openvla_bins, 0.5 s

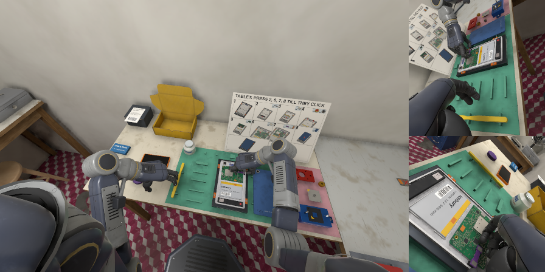R 171 171 730, 1 59 81, -99 -9 7, 26, tips 17 19 107, 16 76 108, 6 44 73, -10 39 64, -22 40 58. L -158 186 588, 0 63 78, -94 26 -20, 78, tips 15 0 124, 24 -93 125, 6 -93 125, -10 -40 66, -21 -39 60. Base. Camera 696, 0 -63 -78

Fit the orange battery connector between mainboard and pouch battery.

140 110 122 125 130 131 67 128 128 128 128 127 128 128 128 128 128 129 129 128 128 129 128 128 128 128 128 128 208 128 128 128 128 128 128 128 128 128 128 128 128 128 128 128 128 128 128
